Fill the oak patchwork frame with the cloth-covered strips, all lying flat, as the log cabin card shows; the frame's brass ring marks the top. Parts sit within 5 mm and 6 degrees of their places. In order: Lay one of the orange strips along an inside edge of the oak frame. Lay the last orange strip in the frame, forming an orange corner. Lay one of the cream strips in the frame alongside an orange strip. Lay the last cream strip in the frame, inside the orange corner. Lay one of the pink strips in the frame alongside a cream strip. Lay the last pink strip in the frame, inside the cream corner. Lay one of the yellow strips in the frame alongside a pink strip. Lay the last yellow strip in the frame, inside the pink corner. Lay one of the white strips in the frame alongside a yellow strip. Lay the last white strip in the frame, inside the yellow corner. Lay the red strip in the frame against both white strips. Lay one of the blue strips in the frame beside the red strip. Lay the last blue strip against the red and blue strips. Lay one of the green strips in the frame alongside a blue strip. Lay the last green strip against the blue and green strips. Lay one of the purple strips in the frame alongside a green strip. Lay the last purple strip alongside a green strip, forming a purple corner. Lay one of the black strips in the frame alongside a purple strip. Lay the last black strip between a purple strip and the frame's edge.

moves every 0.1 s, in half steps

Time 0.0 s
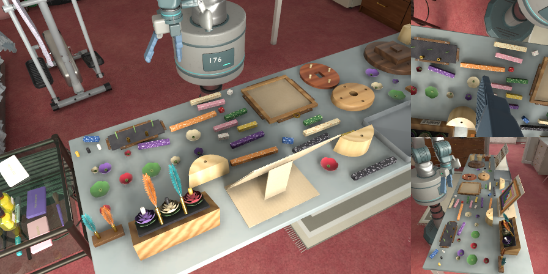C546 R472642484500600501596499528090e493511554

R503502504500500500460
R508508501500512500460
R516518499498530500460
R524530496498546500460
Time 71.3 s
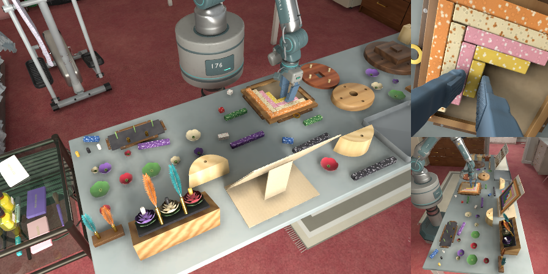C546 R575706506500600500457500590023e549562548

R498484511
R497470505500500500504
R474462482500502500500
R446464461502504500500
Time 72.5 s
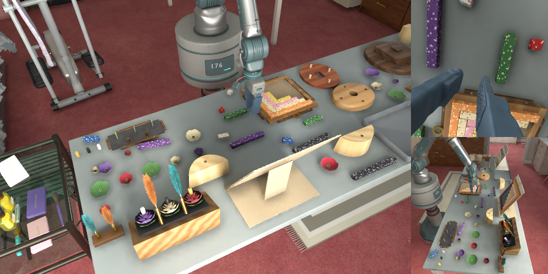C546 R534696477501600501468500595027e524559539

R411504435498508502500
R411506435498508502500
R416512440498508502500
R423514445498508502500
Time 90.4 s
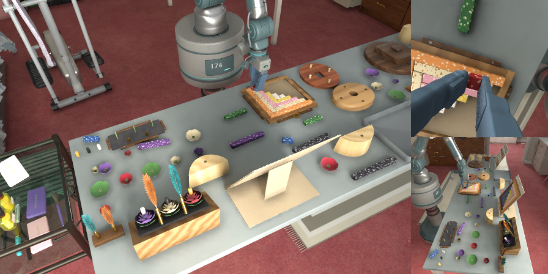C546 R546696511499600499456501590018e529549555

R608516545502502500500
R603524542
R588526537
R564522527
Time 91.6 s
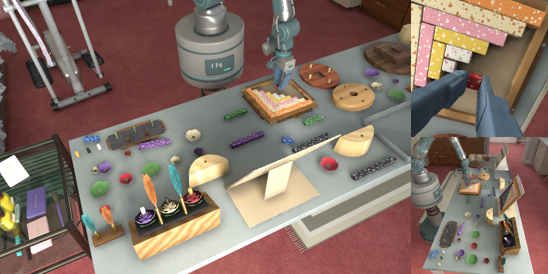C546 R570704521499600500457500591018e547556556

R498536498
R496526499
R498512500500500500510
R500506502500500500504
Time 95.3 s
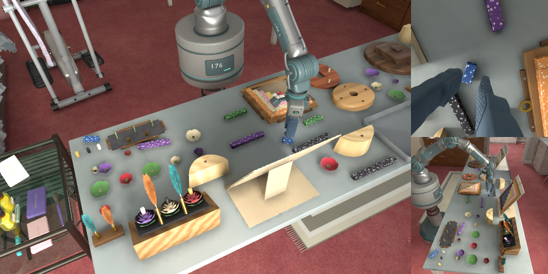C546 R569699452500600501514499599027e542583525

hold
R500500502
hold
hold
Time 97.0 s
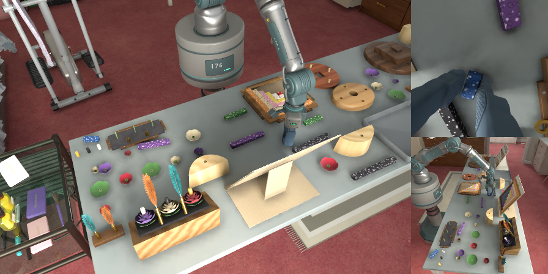C546 R569710450500600500514500599019e542590522

hold
R501496504
R501474514498498500500
R501450528498494500500
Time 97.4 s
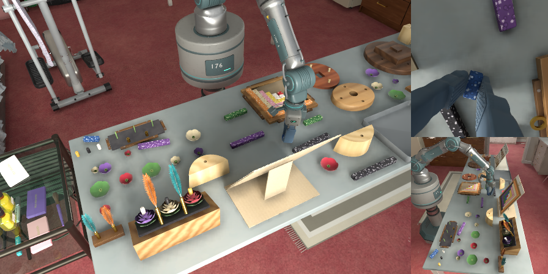C546 R568707452500600499513501599018e542588523

R499442559500486500500
R496450588502480502500
R497464604502478502500
R496476609502476502500
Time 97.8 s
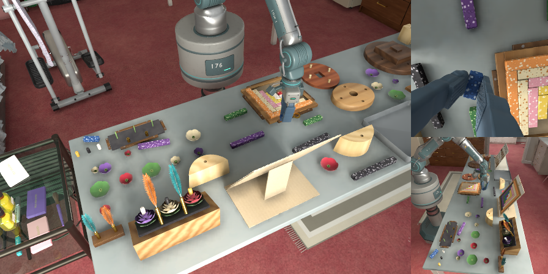C546 R567697466500600499501501600018e541571533

R496490613502476502500
R497498614502474502500
R497504614502474500500
R494504613502476500500
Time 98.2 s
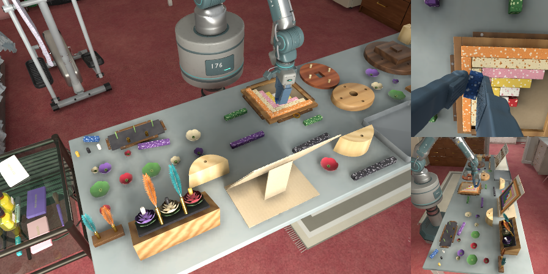C546 R566696493500600499480501598018e540560545

R494506613502476502500
R496512613500476502500
R497520606500476502500
R497522596502478500500
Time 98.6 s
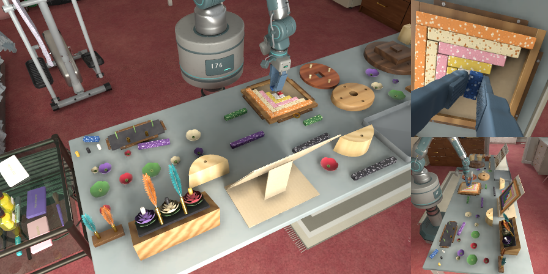C546 R564699515500600499464501593018e541553555

R497518574502484500500
R499514549502490500500
R501508526502494502500
hold
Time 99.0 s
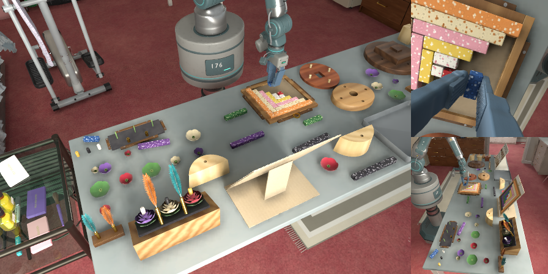C546 R563701524500600500457500590018e543552558

hold
hold
R506516501
R508528501
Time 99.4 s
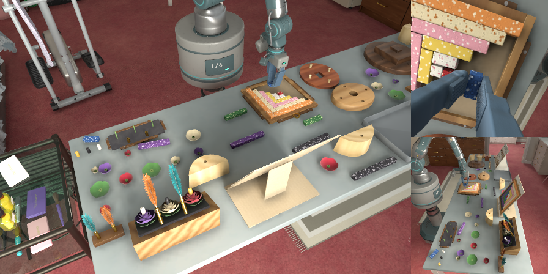C546 R564702524500600500457500590018e543552557

R502538500
R496536499
R496526499
R498512500500500500510
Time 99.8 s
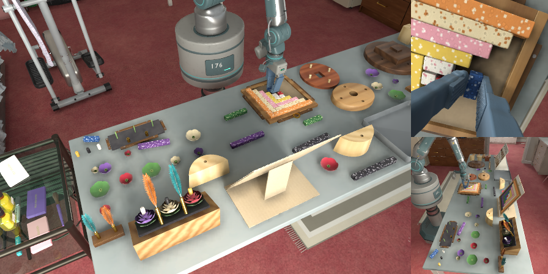C546 R563708523500600500457500590018e546557553

R500504502500500500504
hold
R506492499
R506486499
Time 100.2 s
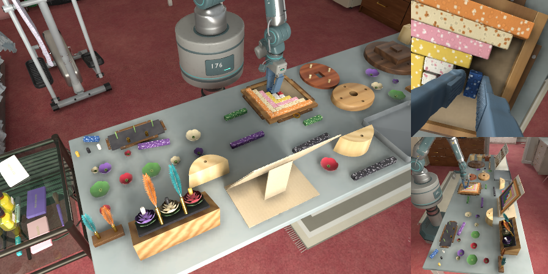C546 R563708523500600500457500590023e546557553

R508488490
R512498479
R514502477
R511502484
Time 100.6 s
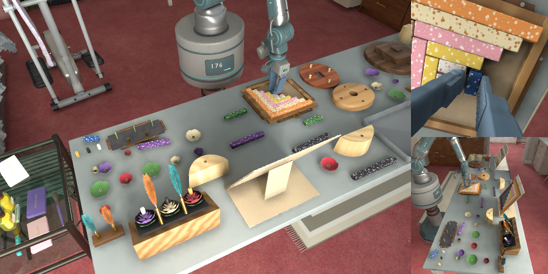C546 R565706519500600500457500590023e545557553

R506500491
R505502495
R504502499
hold
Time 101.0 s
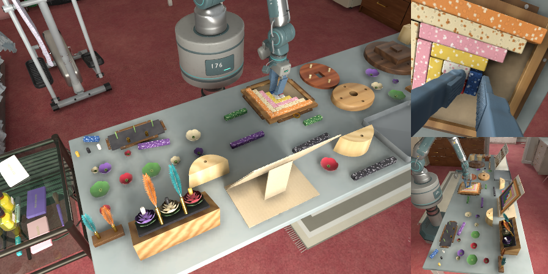C546 R565706518500600500457500590023e546557552

hold
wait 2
R501502506
R498498511
R498484511
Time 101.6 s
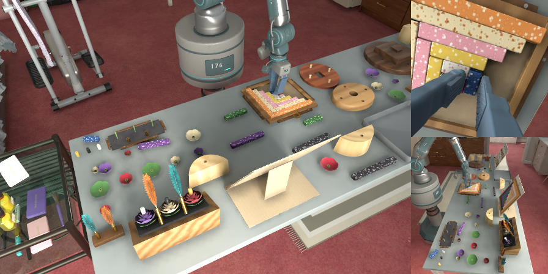C546 R565706518500600500457500590023e545557553

R493470507500502500504
R466464494
R434464482500504500500
R407472472500508502500
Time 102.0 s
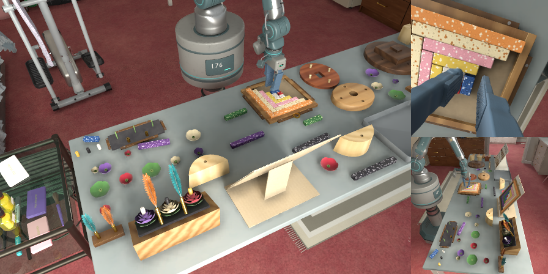C546 R558699517501600500459500591027e538551556

R399482470498508502500
R395494468498508502500
R392498467498508502500
R390502467500508502500
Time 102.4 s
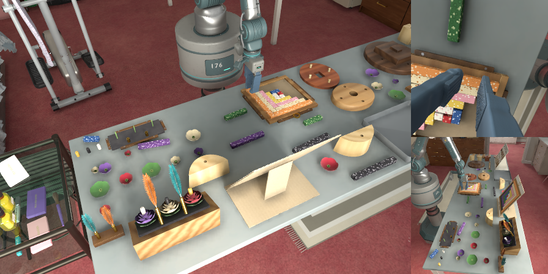C546 R536696509501600500464501593027e525548553

R391502469500508502500
R393502469498510502500
R392502467499508504500
R390502467499508504500
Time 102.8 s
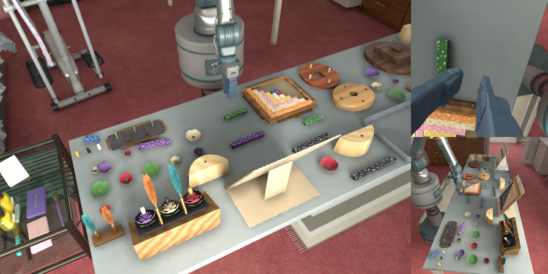C546 R516696503501600500469501595027e512549550

R390502465498508502500
R390502467500508502500
R392502467501508504500
R392502467499510504500
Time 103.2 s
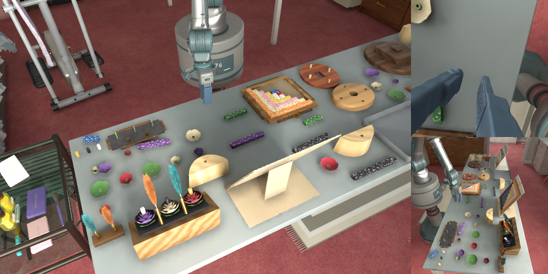C546 R491696494501600500475500597027e500551547

R390502467498510502500
R390500467498508502500
R390502467501508504500
R392502467501508504500
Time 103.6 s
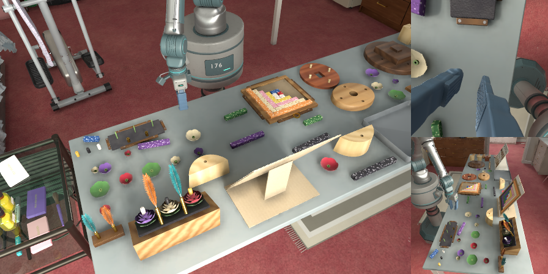C546 R468696487501600500481500598027e488554544

R392502467498508502500
R390500467498508502500
R391500469498508502500
R393502469500508502500
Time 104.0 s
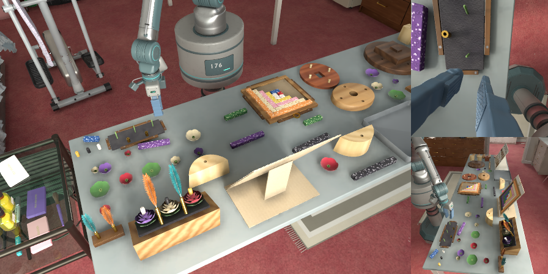C546 R445696479501600500486500599027e476560541

R393502469500508502500
R392500467498508502500
R392500467498508502500
R393500469498508502500
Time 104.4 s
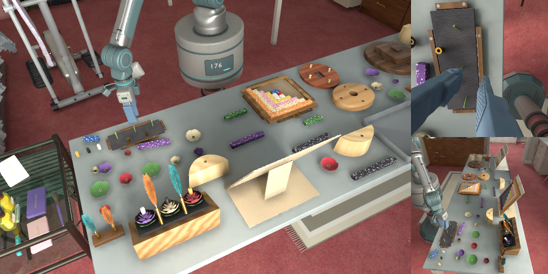C546 R422696472501600500492500600027e464569537

R395502468498508502500
R395502468498508502500
R397506470500508502500
R399510472500508502500
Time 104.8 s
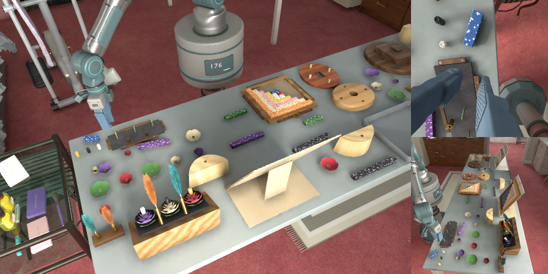C546 R399697464501600501498499600027e453583533

R408514474498508502500
R432512482498506502500
R458508491498504502500
R483504497
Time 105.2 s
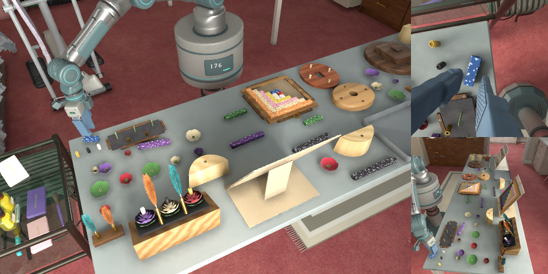C546 R383699459501600501502499600027e445599531

hold
hold
hold
R513528514
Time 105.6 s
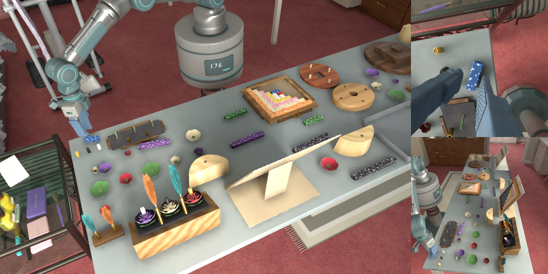C546 R382698458500600500502500600027e444600530

R517548515
R515556514
R510546510
R508536511
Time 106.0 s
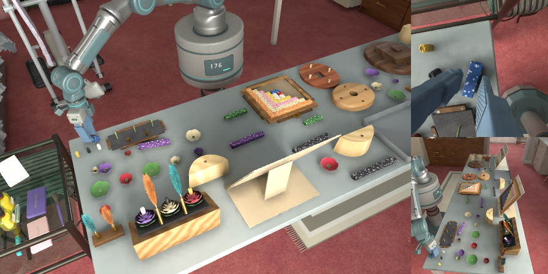C546 R383707459500600500502500600027e444604529

R508528509
R507516507
R508508509
hold
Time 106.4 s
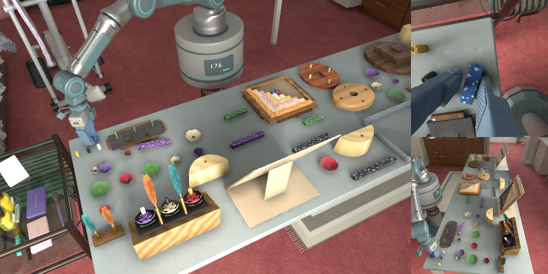C546 R383711459500600500502500600027e443605529

R508504511502502500486
hold
R510506510
hold
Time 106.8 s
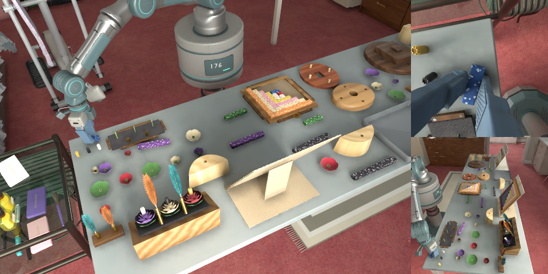C546 R383710459500600500503500600019e443606529

hold
hold
R510502512
R519478513
R532450517500502498500
